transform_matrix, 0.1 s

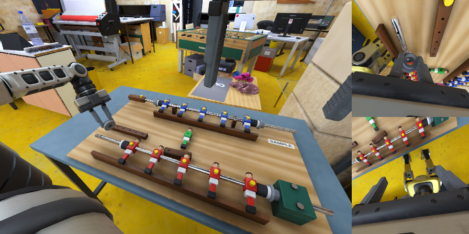R 277 37 417, 0 0 -100, 0 -100 0, 110. L 308 499 125, -7 -54 -84, 99 -13 0, 28. Base. Head 33 39. Camera 112 46 485, 65 42 -63, 54 -84 0
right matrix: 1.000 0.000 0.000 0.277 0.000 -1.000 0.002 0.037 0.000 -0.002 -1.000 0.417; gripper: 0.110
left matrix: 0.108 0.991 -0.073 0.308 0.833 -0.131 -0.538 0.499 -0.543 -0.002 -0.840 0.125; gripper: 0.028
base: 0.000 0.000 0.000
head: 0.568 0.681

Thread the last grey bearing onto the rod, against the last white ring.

right matrix: 1.000 0.000 0.000 0.277 0.000 -1.000 0.001 0.037 0.000 -0.001 -1.000 0.417
left matrix: -0.072 0.995 0.063 0.283 0.749 0.096 -0.655 0.540 -0.658 0.000 -0.753 0.121; gripper: 0.000
head: 0.569 0.679
